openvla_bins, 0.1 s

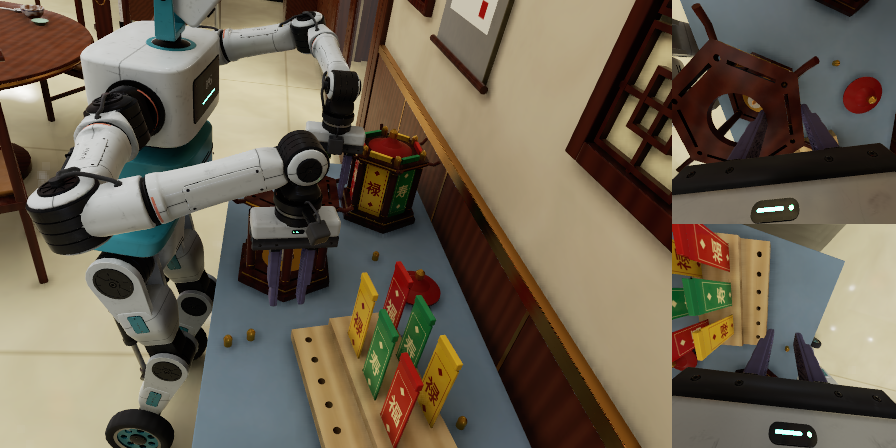R -82 119 793, -14 81 57, -96 2 -27, 35. L -25 -77 1132, -15 81 57, 99 8 14, 57. Base. Camera 834, 15 -81 -57

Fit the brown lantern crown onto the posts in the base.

128 128 128 128 128 128 69 128 129 129 128 128 128 93 128 128 128
